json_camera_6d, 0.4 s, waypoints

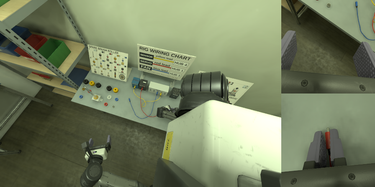R 303 162 956, 76 2 65, 31 87 -39, 11. L -234 275 588, -13 -46 88, 99 -16 6, 94. Base. Camera 963, 0 -41 -91
{"right": {"position": [0.303, 0.162, 0.956], "rotation": [0.572, -0.495, -0.654, 0.311, 0.869, -0.385], "gripper": 0.011}, "left": {"position": [-0.234, 0.275, 0.588], "rotation": [-0.110, -0.875, -0.472, 0.986, -0.157, 0.061], "gripper": 0.094}, "base": [0.000, 0.000, 0.000]}

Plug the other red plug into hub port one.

{"right": {"position": [0.279, 0.126, 0.915], "rotation": [0.530, -0.589, -0.609, 0.481, 0.801, -0.356], "gripper": 0.000}, "left": {"position": [-0.234, 0.275, 0.588], "rotation": [-0.110, -0.875, -0.472, 0.986, -0.157, 0.061], "gripper": 0.094}, "base": [0.000, 0.000, 0.000]}
